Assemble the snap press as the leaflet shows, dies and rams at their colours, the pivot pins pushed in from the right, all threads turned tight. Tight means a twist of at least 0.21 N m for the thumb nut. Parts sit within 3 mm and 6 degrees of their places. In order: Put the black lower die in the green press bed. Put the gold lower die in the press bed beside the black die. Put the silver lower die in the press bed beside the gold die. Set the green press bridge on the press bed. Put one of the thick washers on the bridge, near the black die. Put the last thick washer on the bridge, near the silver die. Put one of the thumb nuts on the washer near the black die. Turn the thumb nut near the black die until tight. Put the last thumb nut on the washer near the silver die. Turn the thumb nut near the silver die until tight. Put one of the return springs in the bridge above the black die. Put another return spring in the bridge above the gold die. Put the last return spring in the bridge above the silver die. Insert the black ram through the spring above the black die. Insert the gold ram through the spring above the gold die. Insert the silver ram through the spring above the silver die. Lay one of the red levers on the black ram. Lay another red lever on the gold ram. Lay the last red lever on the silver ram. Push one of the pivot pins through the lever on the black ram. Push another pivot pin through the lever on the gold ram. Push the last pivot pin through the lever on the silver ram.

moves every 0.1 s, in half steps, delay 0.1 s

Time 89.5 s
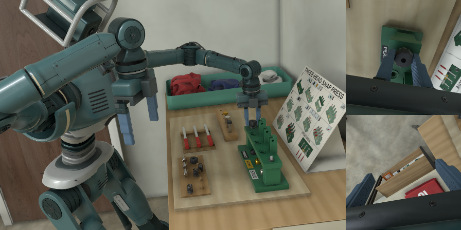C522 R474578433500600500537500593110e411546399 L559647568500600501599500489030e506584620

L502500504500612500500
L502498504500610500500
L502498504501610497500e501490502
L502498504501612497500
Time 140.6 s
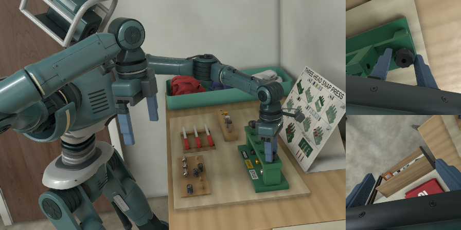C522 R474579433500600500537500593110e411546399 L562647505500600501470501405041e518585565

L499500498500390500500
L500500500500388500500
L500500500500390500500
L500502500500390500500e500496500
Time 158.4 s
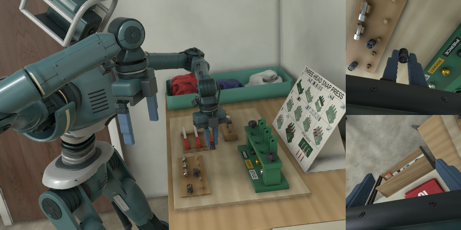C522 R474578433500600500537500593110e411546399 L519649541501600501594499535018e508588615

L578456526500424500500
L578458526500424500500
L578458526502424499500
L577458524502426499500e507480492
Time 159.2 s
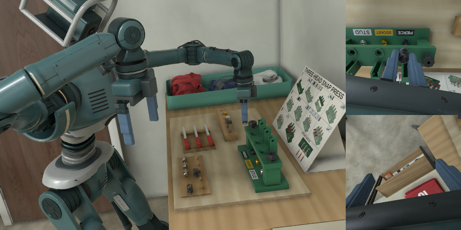C522 R474579433500600500537500593110e411546399 L550632552499600501511499599018e510581614

L520530506501482497500
L511544504499494498500
L505542502
L502532499
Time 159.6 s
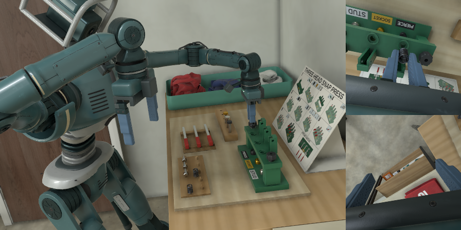C522 R474578433500600500537500593110e411546399 L556637554500600501495499600018e510584613

L500518500
hold
hold
hold
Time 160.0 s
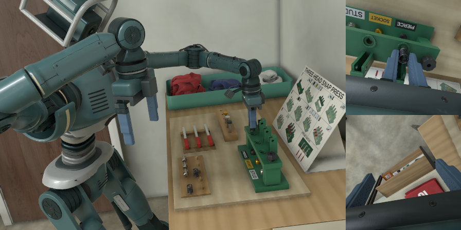C522 R474578433500600500537500593110e411546399 L556641554500600501495499600018e510585613

L500506500
L500510500
L500514500
L500514500
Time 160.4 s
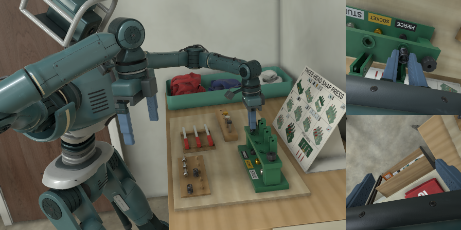C522 R474578433500600500537500593110e411546399 L556643554500600501495499600018e510586612

L500512500
L500508500
L500506500
hold
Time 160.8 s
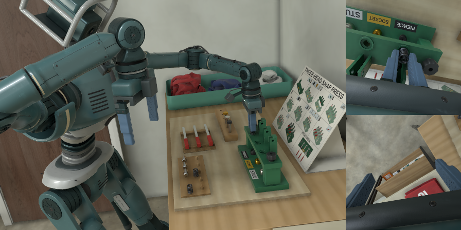C522 R474578433500600500537500593110e411546399 L556645554500600501495499600018e510587612

hold
hold
L500500500500500500512
hold
hold
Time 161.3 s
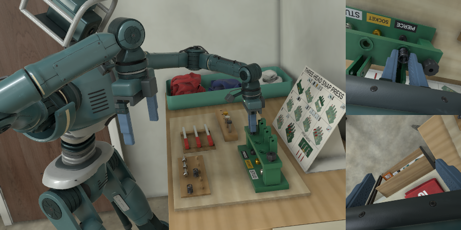C522 R474578433500600500537500593110e411546399 L556645554500600501495499600024e510587612

hold
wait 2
L500488500
L497474499
L483458492500504500500
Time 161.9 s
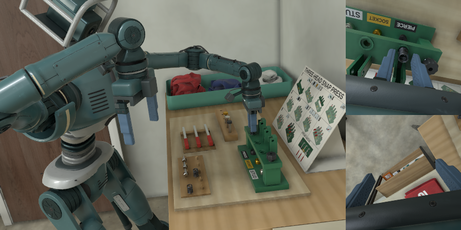C522 R474578433500600500537500593110e411546399 L556644554500600501495499600030e510587612

L465452485500508500500
L439476473500516500500
L418510465500522500500e495500509
L407530461500526500500
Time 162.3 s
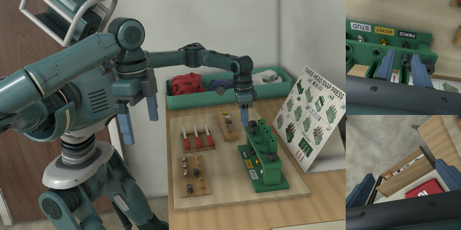C522 R474578433500600500537500593110e411546399 L544638548500600501506499600030e509584615

L409530460500524500500
L408532458501524502500
L408532458501524502500
L407532459500526500500
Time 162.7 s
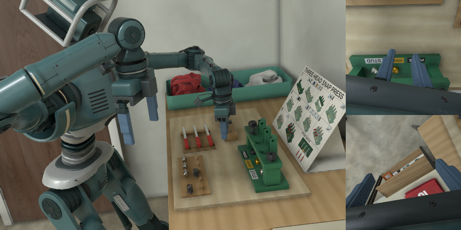C522 R474578433500600500537500593110e411546399 L524645540501600501524499597030e509588612

L407532461498526501500
L409534460499524503500
L417538463501522502500
L437544472500518500500
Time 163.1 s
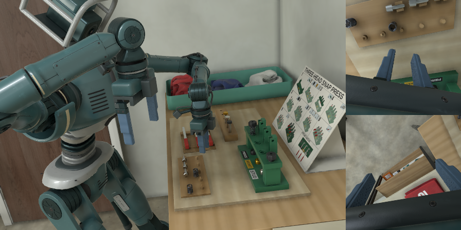C522 R474578433500600500537500593110e411546399 L505652531500600501541499591030e511594605

L461548482500512500500e503522477
L481542491
L492530497
L497516499
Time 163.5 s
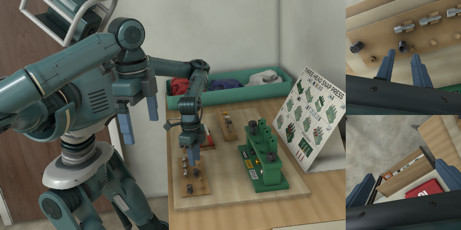C522 R474578433500600500537500593110e411546399 L500660529501600501546499589030e512598602

hold
hold
hold
L503508501
L502516499
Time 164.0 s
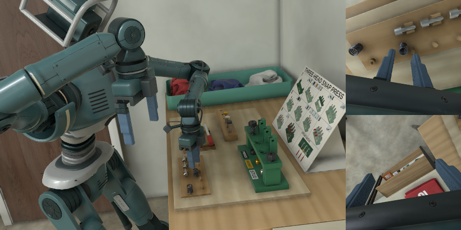C522 R474578433500600500537500593110e411546399 L500662528500600501546499589030e511599602

L500526500
L500530500
L500528500
L500520500
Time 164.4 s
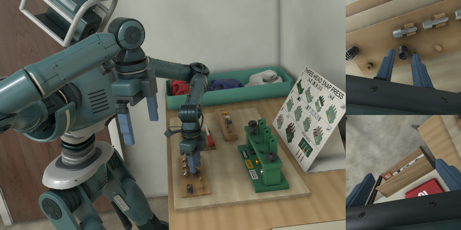C522 R474578433500600500537500593110e411546399 L500668529500600501546499589030e510602601

hold
hold
hold
L500500500500498500470
hold
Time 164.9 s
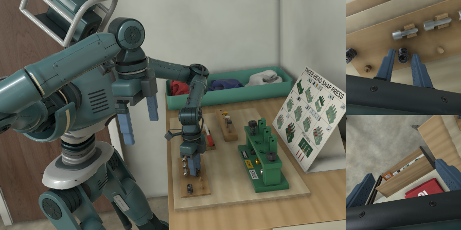C522 R474578433500600500537500593110e411546399 L500669529500600501546499589030e510602601

L500500500500500500500
hold
hold
hold
hold
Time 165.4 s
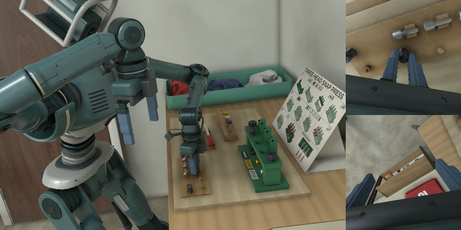C522 R474578433500600500537500593110e411546399 L500669529500600501546499589018e510602601

hold
L500490500
L502474499
L507452501
L517436503500498500500
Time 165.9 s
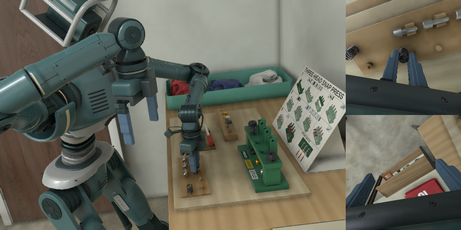C522 R474578433500600500537500593110e411546399 L500665529500600501546499589018e510601602

L542434505500490500500
L570438508500480500500
L586446511500476500500e505462515
L594450512500474500500e505464511
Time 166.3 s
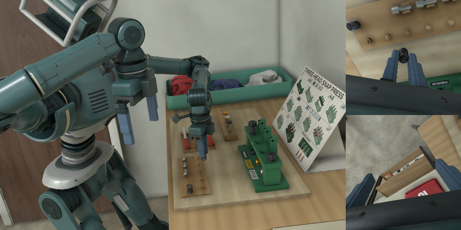C522 R474578433500600500537500593110e411546399 L513650530500600500535499594018e512592605

L594452512500476500500e505470502
L594454512500476500500e506472499
L593454511500476500500e507478492
L594452512500474500500e509476487
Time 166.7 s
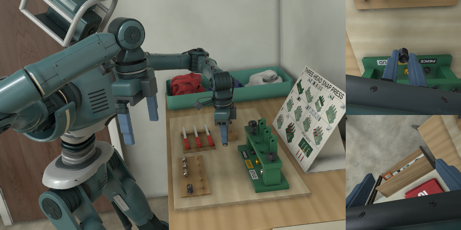C522 R474579433500600500537500593110e411546399 L534640533500600500517500599018e513587605

L591454511502476499500e511480480
L589460512501476497500e512478477
L577480509499480498500e511486475
L561502508500484500500
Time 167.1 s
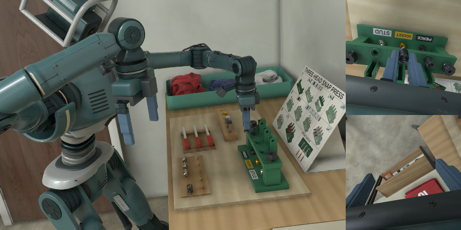C522 R474579433500600500537500593110e411546399 L550633535500600501501499600018e515583602

L535526504500490500500
L517542503
L504542500
L500532500
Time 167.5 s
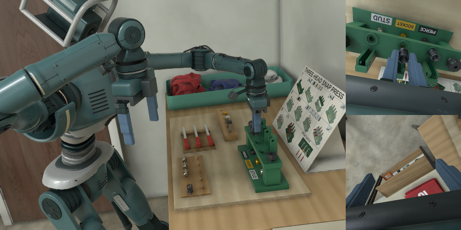C522 R474578433500600500537500593110e411546399 L557638536499600501495499600018e516584598

L500518500
hold
L500500500
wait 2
L500504500
L500510500
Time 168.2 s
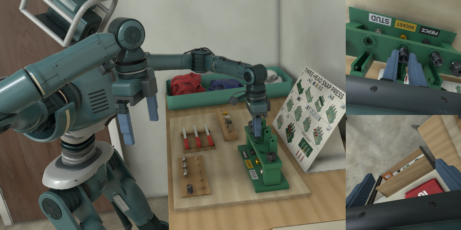C522 R474578433500600500537500593110e411546399 L557642536499600501495499600018e516586598

L500514500
L502514499
L502512499
L500510500
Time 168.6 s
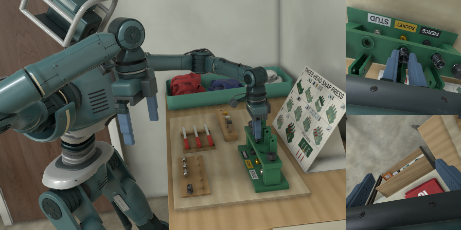C522 R474578433500600500537500593110e411546399 L557644536499600501495499600018e515587598

hold
L500504500
hold
hold
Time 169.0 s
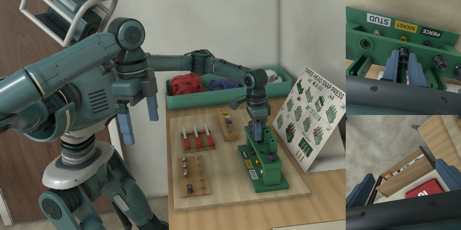C522 R474578433500600500537500593110e411546399 L557645536499600501495499600018e515588598

L500500500500500500512
hold
hold
hold
hold
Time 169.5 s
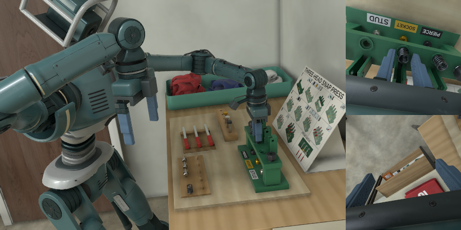C522 R474578433500600500537500593110e411546399 L557645536499600501495499600030e515588598

hold
L500486500
L496472500
L478456490500506500500
L454456477500514500500
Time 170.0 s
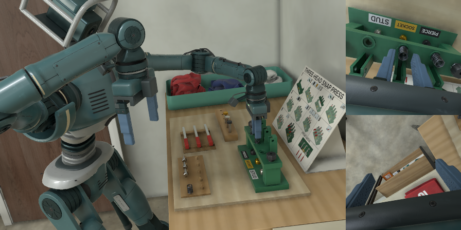C522 R474578433500600500537500593110e411546399 L555640535500600501497499600030e515586599

L428482462500520500500
L411512455500524500500
L403528452500528500500e501512488
L401530451500528500500
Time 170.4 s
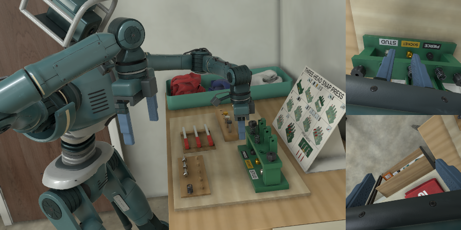C522 R474578433500600500537500593110e411546399 L538640526500600501514499599030e516587598

L398530450500528500500
L400532449501528502500
L403532452501526502500
L401532451500528500500
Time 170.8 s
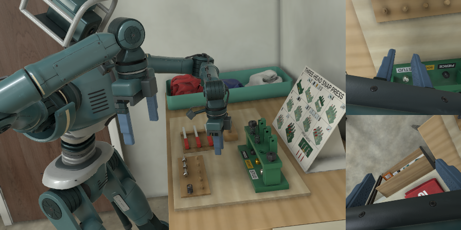C522 R474578433500600500537500593110e411546399 L519646517500600501531499595030e516590593

L401532451500528500500
L406532453500526500500e500522441
L426542463498520501500e496524451
L452548476498514501500
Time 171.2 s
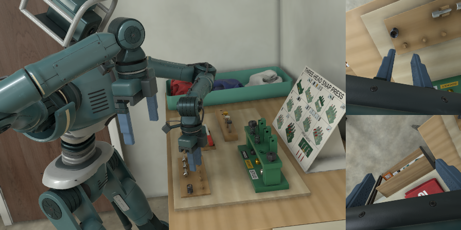C522 R474578433500600500537500593110e411546399 L499653507501600501549499587030e516596580

L473546488
L489534496
L499518498500500500500
hold
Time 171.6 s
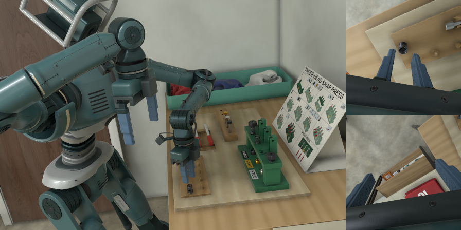C522 R474578433500600500537500593110e411546399 L494662504501600500553499585030e515601576

hold
L500500500
hold
L500508500
L500516500
L500526500
